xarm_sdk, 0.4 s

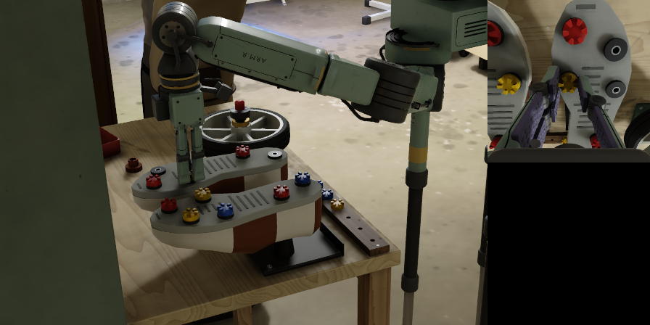R 786 110 151, 0 0 -100, -11 -99 0, 23. Base. Camera 1219 1278 756, -38 -82 -44, -90 44 -5
arm.set_servo_cartesian([785.9, 110.1, 151.0, 179.8, 0.1, -6.5])
arm.set_gripper_position(164)
base.move(0.0, 0.0, 0.0)

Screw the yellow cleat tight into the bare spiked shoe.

arm.set_servo_cartesian([785.7, 110.2, 151.2, 179.8, 0.1, -6.5])
arm.set_gripper_position(270)
base.move(-0.1, 0.0, 0.0)
